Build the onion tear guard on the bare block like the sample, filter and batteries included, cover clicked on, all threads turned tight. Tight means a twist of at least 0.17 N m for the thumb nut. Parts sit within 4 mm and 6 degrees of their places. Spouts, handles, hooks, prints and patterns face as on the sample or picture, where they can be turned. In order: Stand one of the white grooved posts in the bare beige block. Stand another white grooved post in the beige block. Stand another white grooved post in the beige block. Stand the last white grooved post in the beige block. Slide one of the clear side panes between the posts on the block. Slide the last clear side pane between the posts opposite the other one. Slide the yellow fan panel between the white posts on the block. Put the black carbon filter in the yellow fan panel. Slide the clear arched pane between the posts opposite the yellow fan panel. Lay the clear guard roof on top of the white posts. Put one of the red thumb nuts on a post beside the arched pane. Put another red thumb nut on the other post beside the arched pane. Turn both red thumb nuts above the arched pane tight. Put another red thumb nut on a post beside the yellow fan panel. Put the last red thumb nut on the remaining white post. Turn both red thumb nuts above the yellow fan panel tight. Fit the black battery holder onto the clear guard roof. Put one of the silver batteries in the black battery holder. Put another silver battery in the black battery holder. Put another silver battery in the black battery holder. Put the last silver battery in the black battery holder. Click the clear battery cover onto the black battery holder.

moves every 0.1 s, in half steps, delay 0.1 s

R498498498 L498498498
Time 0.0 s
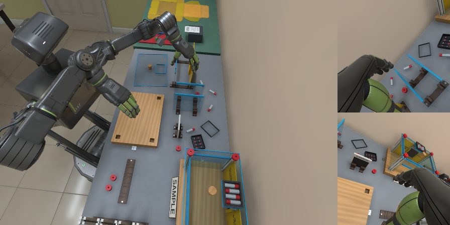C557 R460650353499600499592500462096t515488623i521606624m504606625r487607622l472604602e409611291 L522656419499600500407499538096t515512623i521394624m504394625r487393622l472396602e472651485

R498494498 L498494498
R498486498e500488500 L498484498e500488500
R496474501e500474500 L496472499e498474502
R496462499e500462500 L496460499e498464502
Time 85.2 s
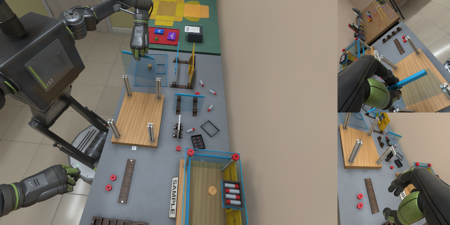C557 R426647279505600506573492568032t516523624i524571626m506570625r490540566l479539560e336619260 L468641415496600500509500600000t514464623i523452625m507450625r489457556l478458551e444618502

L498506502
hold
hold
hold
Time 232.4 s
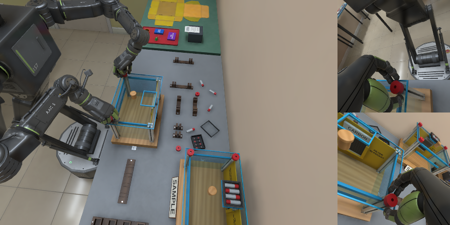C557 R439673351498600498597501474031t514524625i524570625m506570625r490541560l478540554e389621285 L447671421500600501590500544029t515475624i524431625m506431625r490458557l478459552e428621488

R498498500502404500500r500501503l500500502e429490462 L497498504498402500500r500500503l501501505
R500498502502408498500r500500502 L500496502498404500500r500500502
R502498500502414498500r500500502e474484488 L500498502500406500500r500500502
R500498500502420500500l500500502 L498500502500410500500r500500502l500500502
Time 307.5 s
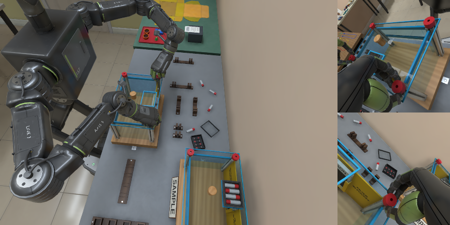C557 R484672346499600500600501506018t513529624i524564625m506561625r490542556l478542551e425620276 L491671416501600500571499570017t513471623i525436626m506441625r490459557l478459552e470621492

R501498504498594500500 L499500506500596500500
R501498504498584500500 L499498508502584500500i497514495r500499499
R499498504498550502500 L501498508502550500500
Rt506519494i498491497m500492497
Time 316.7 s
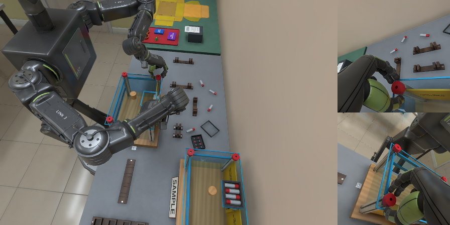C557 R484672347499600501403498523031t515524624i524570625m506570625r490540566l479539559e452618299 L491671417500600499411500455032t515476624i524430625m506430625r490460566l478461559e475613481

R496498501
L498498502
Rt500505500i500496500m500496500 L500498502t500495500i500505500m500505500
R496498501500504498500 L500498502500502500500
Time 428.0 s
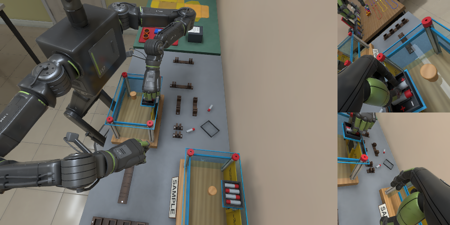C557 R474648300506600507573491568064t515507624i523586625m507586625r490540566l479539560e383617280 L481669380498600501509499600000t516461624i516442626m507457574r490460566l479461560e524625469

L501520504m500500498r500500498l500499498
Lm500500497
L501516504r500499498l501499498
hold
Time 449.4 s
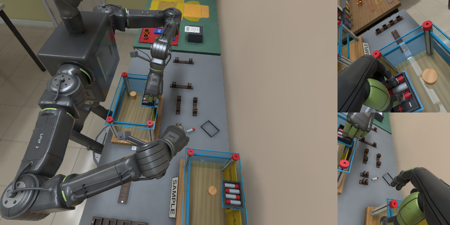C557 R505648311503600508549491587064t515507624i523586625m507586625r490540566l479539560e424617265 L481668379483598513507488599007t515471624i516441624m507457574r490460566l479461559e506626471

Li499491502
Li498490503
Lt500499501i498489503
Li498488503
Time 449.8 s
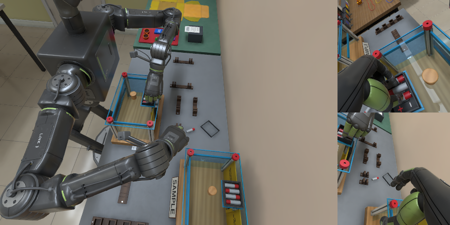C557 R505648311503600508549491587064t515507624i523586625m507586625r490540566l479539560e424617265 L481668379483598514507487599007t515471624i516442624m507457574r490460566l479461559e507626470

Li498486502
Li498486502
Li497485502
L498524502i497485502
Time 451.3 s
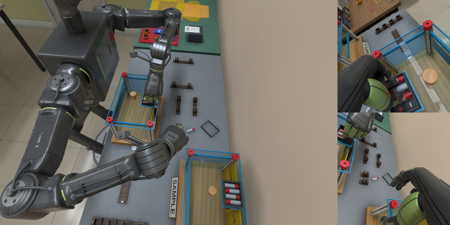C557 R505648311503600508549492587064t515507624i523586625m507586625r490540566l479539560e424617265 L481668379483598514507487599007t515470624i516440624m507457574r490460566l479461559e507626470

L498484500i496477502
L496484499t500501500
L494494501i498491500
L496504501i499497500
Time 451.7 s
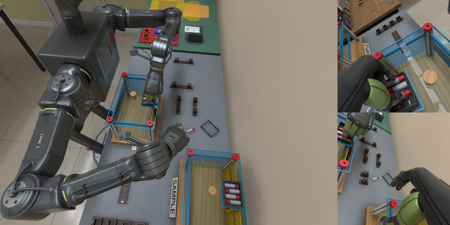C557 R505648311503600508549491587064t515507624i523586625m507586625r490540566l479539560e424617265 L481666379483598514507487599014t514469624i513424627m507457574r490460566l479461559e507625470

L497512504i501511499e499502504
L499516504i502516498
L499518506i502517498
L499520508i503518497
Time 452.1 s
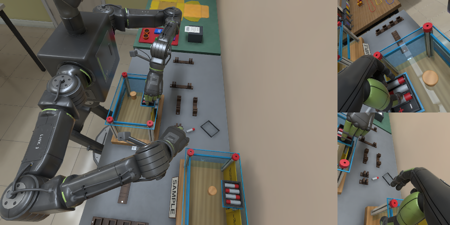C557 R505648310503600508549491587064t515507624i523586625m507586625r490540566l479539560e424617265 L481667379483598513507488599015t514470624i513423627m507457574r490460566l479461559e507625470

L498520510i503519497
Li503520496
Lt501501500i503520496
Li503522495
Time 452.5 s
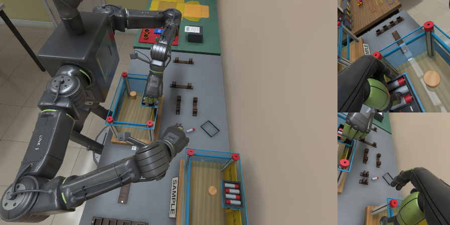C557 R505648310503600508549491587064t515507624i523586625m507586625r490540566l479539560e424617265 L481669378483598512507489599013t515469624i514427626m507457574r490460566l479461559e506627471

Li503523495
L498504514t500501500i503525494
L497492516i503526494
L497482516i503527493
L495476515i504528492
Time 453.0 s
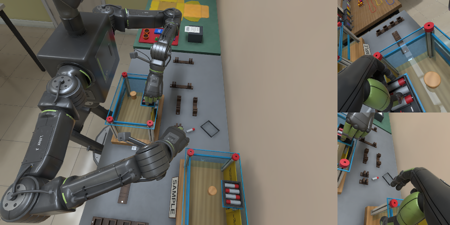C557 R505648310503600508549491587064t515507624i523586625m507586625r490540566l479539560e424617265 L481668378483598512507489599013t515471624i514429627m507457574r490460566l479461559e506626471

L493484515i505529491
L493502515i505528491
L493520515
L493528517i504526491
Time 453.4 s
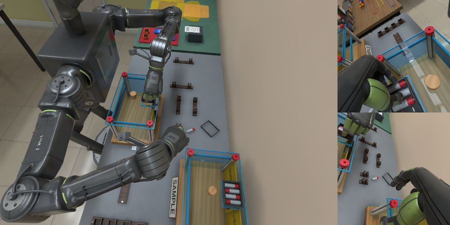C557 R505648310503600508549491587064t515507624i523586625m507586625r490540566l479539560e424617265 L481665378483598511507490599010t515471624i516434626m507457574r490460566l479461559e507624471

L493528517
L495528519i504528490
L494524521
Li505530489
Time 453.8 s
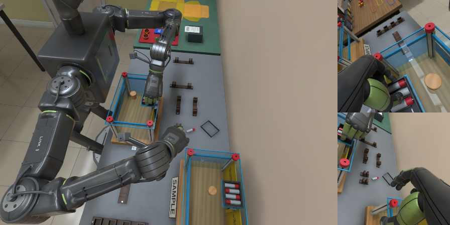C557 R505648310503600508549491587064t515507624i523586625m507586625r490540566l479539560e424617265 L480668377483598511507490599011t515470624i515432626m507457574r490460566l479461559e506627471

L494512521i504532489
Li501533488
Lt497498500i494532487
Li497533487
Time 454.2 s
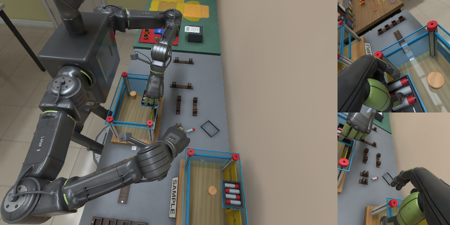C557 R506648310503600508549491587064t515507624i523586625m507586625r490540566l479539560e424617265 L481669377483598511506490599013t515472624i517431627m507457574r490460566l479461559e506627471

Li507533487
Lt501497500
L499504520t502493498i503520494
L499490520t503483495i504524493m500500497r500499498l500500498
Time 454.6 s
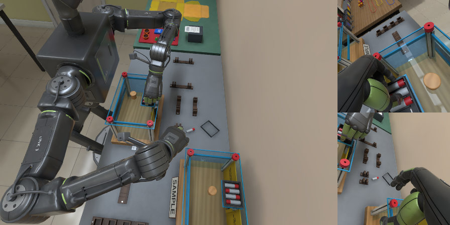C557 R505648310503600508549491587064t515507624i523586625m507586625r490540566l479539560e424617265 L480669377483598511507490599013t513472625i514431626m507457574r490460566l479461559e506627471

L497482518500500500500t504475491i506532488r500500497
L494486511494500501500t503477491i506536487m500500497l501500497
L493496505490500500500t502485494m500500497r500500497
L493504505488502502500t501496498m500500497r500500497l501499498
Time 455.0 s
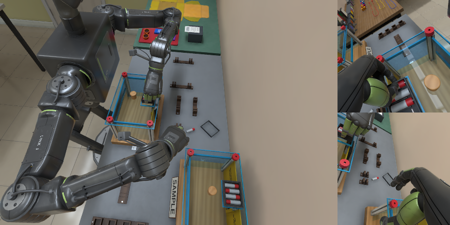C557 R505648311503600508549491587064t515507624i523586625m507586625r490540566l479539560e424617265 L480665377483598507507494600000t517447616i516436625m507457571r490460563l479461557e506626472

L490510509489502502500i503527488m500500497r500500497l500500498
L492518509m500500497r500500497l500500498
L492524509m500500497l500500498
L494526511i504526489m500500497r499499497l500499498
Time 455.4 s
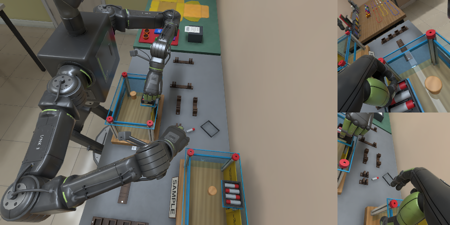C557 R505648311503600508549491587064t515507624i523586625m507586625r490540566l479539560e424617265 L480667376482598500507501600000t517447615i516438625m507456567r491460559l479460554e505630474

L494526513t500500501m500500497l500499498
L494524513m500499498l500499498
L493522515r500499499
Le500502500
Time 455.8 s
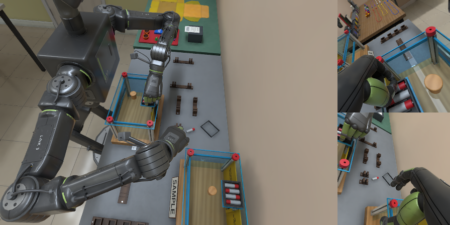C557 R505648310503600508549491587064t515507624i523586625m507586625r490540566l479539560e424617265 L480670376482598500507501600000t517446615i515437625m507456564r490459557l478459552e505632474

hold
Lm500499499r500498499
hold
L494514513t500501501i502514496r500499500
L494500513t499500500i500501500m500501501r500501500
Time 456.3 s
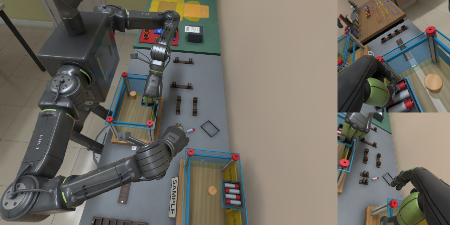C557 R505648311503600508549491587064t515507624i523586625m507586625r490540566l479539560e424617265 L480670376482598499507502600000t517446614i515437625m507455563r490457556l478459551e505631475

L494486511t500502501i500498500
L494472509r500501500
L499470508504500499500t500502500
L505480509508500499500t500503501r500501501l500500501
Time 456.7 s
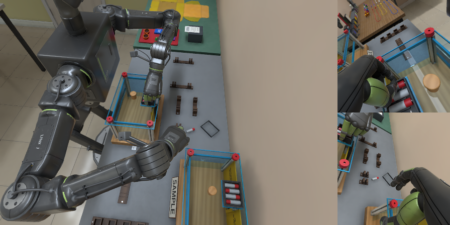C557 R505648311503600508549491587064t515507624i523586625m507586625r490540566l479539560e424617265 L480667377482598501507500600000t517447615i514431626m507456563r490458556l478459551e505629474

L511490510512500500500t500504501i501504499m500500501
L514494511516500499500i501505499
L514502512514500498500i501507499
L510512512509500497500i500510498
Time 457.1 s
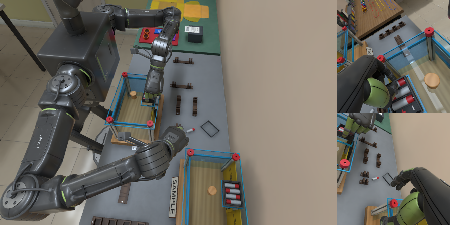C557 R505648310503600508549491587064t515507624i523586625m507586625r490540566l479539560e424617265 L481664378482598509507492599000t517450616i515428626m507456564r490459557l478459552e506625472

L506520511504500499500i500512498
L506522511i500515497
L506524511i501517497
L508524512i501520496
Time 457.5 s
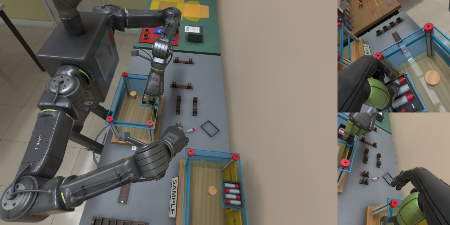C557 R505648310503600508549491587064t515507624i523586625m507586625r490540566l479539560e424617265 L482667378482598513508489599000t517451616i515425627m507456564r490459557l478459552e506626471

L508520512i501522495
Li502524495
Li502525494
Li502526494
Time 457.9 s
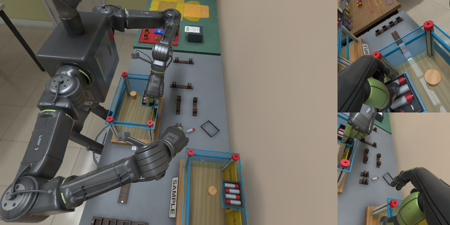C557 R505648310503600508549491587064t515507624i523586625m507586625r490540566l479539560e424617265 L481669378482598512509489599000t517451616i515426626m507456564r490459557l478459552e506627471

Li503527493
L508508513t500502501i503525493
L507506509i504526493
L503502507i504526492
L501498504i503526492
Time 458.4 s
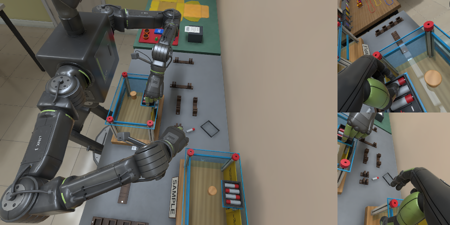C557 R505648310503600508549491587064t515507624i523586625m507586625r490540566l479539560e424617265 L481669377482598512509489599000t517452617i515429626m507456564r490459557l478459552e506628471

L499496504t500501500
L499496504
L501490506
L501480508
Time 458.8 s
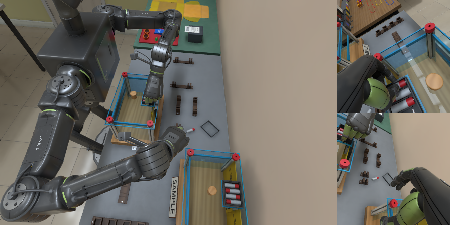C557 R505648311503600508549491587064t515507624i523586625m507586625r490540566l479539560e424617265 L481668376483598513508489599000t516455617i515435625m507456564r490459557l478459552e507627469

L502472511t500498499
L502470511t500496498i502516494
L500476510i502514496
Lt500493497i501511497
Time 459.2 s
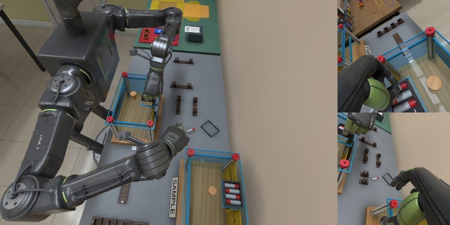C557 R505648311503600508549491587064t515507624i523586625m507586625r490540566l479539560e424617265 L481663377483598513508488599000t516458619i516441623m507456564r490459557l478459552e507623468

Li500508498
Lt500493497i500506498
Lt501493497i500505498
Li500503499
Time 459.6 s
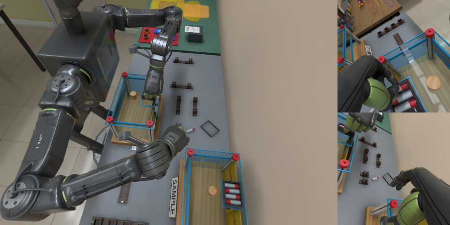C557 R505648311503600508549491587064t515507624i523586625m507586625r490540566l479539560e424617265 L481662377483598513508488599000t516456618i516441624m507456564r490459557l478459552e507623468

Li500502499
Li499501499
L498504500i499500499
L497512493t500499499i499499500
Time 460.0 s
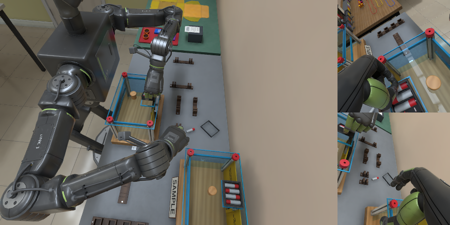C557 R505648311503600508549491587064t515507624i523586625m507586625r490540566l479539560e424617265 L481662377483598513508488599000t517451616i516439624m507456564r490459557l478459552e507623468

L497518491i499499500
L497518493t500502501i499498500
L497516495t500503502i499498501
L496514497t499506504i499498501m500500502r500500502l500501501e501498494
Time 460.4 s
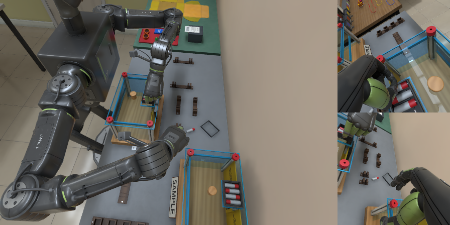C557 R505648311503600508549491587064t515507624i523586625m507586625r490540566l479539560e424617265 L481665375483598514508488599000t517450615i515437624m507456564r490459557l478459552e507625467

L496510497t499512506i500498501m500502504r500501504l500500503e501498494
L498506498t499515506m500503504l501501505
L498508500t499513505m500502504r500500506l501501503
L498506502t499509503m499500502l500500502
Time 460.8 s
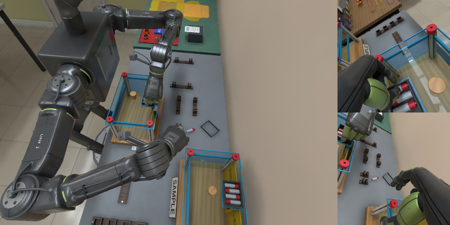C557 R505648311503600508549491587064t515507624i523586625m507586625r490540566l479539560e424617265 L481668374483598514508488599001t516462621i515434625m507458568r490460561l478459555e507625466

L498504502t500506501m499498505l500500502
L497502504t500506501r500500502
Lt500507501
Lt500507502
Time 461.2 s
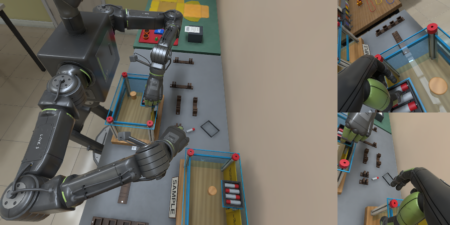C557 R505648311503600508549491587064t515507624i523586625m507586625r490540566l479539560e424617265 L481669374483598513508488599007t516468623i515434625m506457573r490460565l478460558e507626465

Lt499508502l500501501
Rt500499500i500502500m499498499 Lt499509502
Rt500494501i498507501m499484493
Rt500487500i495514500m498466478 Lt499510502
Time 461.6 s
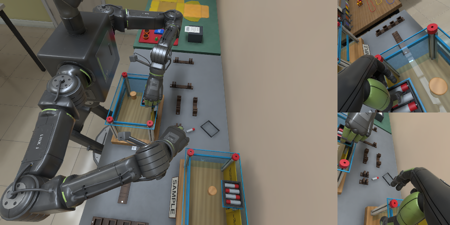C557 R505648311503600508549491587065t515506624i523588626m506585625r490540566l479539560e424617265 L481669374483598513508488599008t515468623i515434625m506457574r490460566l478461559e507626465

Rt500484499i493515498m500463463
Rt500487498i494511497m501476462 Lt499511502
Lt499512502
Rm500497490
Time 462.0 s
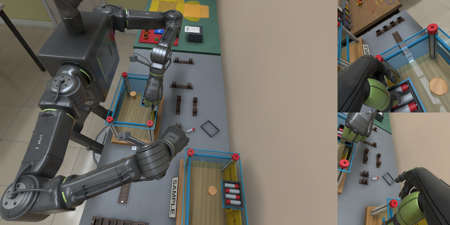C557 R505648311503600508549491587070t515489623i516604624m506544583r490540566l479539560e424617265 L481669374483598513508488599009t515469624i515434625m506457574r490460566l478461559e507626465

Rm500499494 Lt499512502
Rm501500496 Lt499513502
hold
R499500506t500509502i500492502 L499500508t499514502
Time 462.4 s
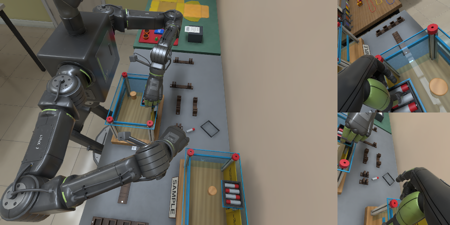C557 R505648311503600508549491587072t515488623i515606623m506543575r490540566l479539560e424617265 L481669374483598513508488599009t515469624i515434625m506457574r490460566l478461559e507626465

R505514517498494500500t500517501i500481502 L499484508
R513532533498486500500 L498464510t499515502
R522552550498476500500t500511500i500488500 L505452521498498498500t499507500
R528568563498470500500t500512500i500488500 L512448536498494498500t501494499
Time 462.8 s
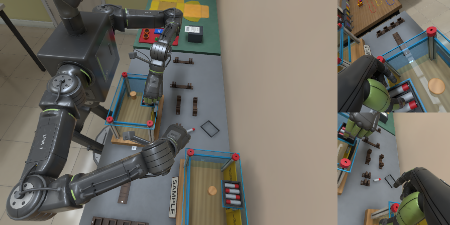C557 R507651314503600507545492589049t515502624i515589625m507543575r490540566l479539560e427618265 L481666375483598514508488599021t514481626i515434625m506457574r490460566l478461559e507624466

R531578570496466499500t500514500i500488500 L522454564497492495500t501491499
R533578572496466499500t500512500i500488500 L530462588495490495500t501492499
R533576572496466499500t500510500i500488500 L534470599495488495500
R531576572496466499500t500509500i500495500 L534476601497488495500
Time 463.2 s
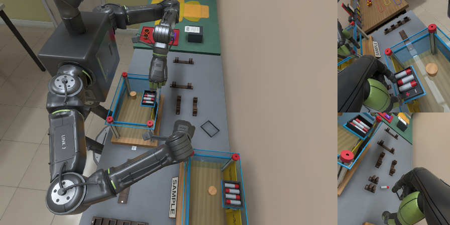C557 R514670329501600506519494598025t515518624i515573625m507543575r490540566l479539560e443624269 L487655389485599509500491600014t515474625i515434625m506457574r490460566l478461559e504620480

R531578570496466499500t501509500i500495500e586532545 L534478601497490495500e444494604
R531580570496466499500t501501499i500496499 L536480599495490495500
R531578570496466497500t501505499i501489498m500500498r500500498l500500498 L536480599495488493500
R531578570496466497500t500501500i500498500m499500500r501500500l500499500 L536482601497488493500
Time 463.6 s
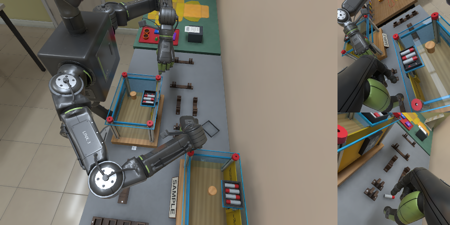C557 R521687344499600503493497600014t515526624i515566625m507543575r490540566l479539560e462631278 L495651411489599504492495600013t516473624i515434625m506457574r490460566l478461559e492619503

R531578568496466499500t501508499i501495499m500500498r500500499l500500499 L536482601497488495500
R530582566498468500500t499501501i499504501m500500501r500500501l500500501 L536482599495488495500
R525582559498472500500t500503499i500497499m500501500e557538583 L536482599495488493500
R520576550496476497500t499497501i499504501m500500501 L536482599497488493500
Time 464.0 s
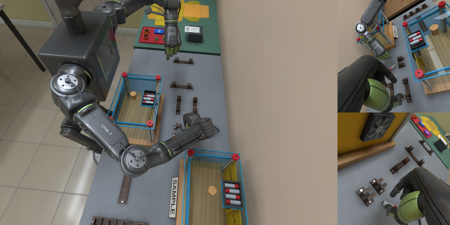C557 R527703357499600501471499596007t516531624i516562624m507543573r490540565l479539559e477641294 L502648430492600500483499599013t516473624i515434625m506457574r490460566l478461559e474620519

R515558533498482498500 L534480599497488495500
R506540515500490498500 L535480597495488495500
R502520502500496498500i500501500 L535482595495488493500
L535488595497488493500
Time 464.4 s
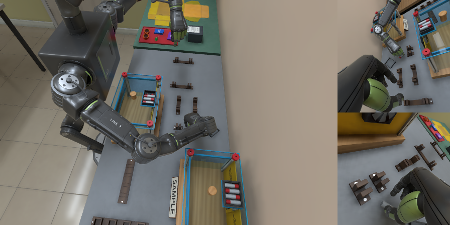C557 R531717365499600500458500591011t515528625i515565625m507543574r490540566l478539560e484647307 L511644454498600495474505596013t516473624i515434625m506457574r490460566l478461559e458619528

L534494591497490495500
L529504582497490495500
L521514558499492496500
L511518532
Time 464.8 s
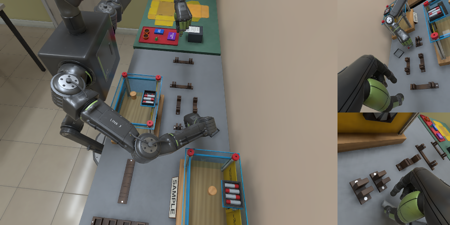C557 R531717365500600499458500591011t515528625i515565625m507543574r490540566l478539560e484648307 L518644473502600492466509594013t516473624i515434625m506457574r490460566l478461559e448618531

L503512509500498498500
hold
L496498497500500500500
hold
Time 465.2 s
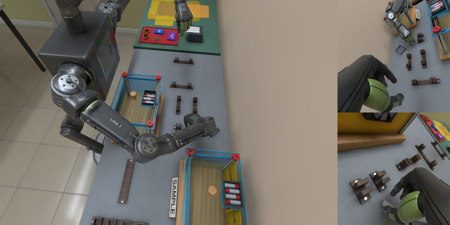C557 R531717365500600500458500591011t515528625i515565625m507543574r490540566l478539560e484648307 L519646475503600491465509593013t516473624i515434625m506457574r490460566l478461559e446618531

hold
R498498500
L497498495
L497498493
hold
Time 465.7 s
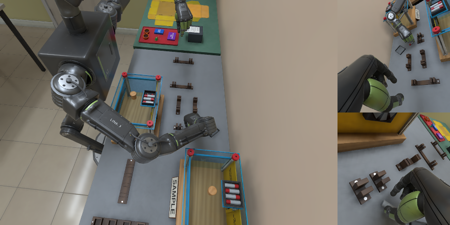C557 R531717365500600499458500591011t515528625i515565625m507543574r490540566l478539560e484648307 L519646475503600491465509593013t516473624i515434625m506457574r490460566l478461559e446618531

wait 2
Rt500499500i500502500
R498502500
R498506498
R498508498t500499500
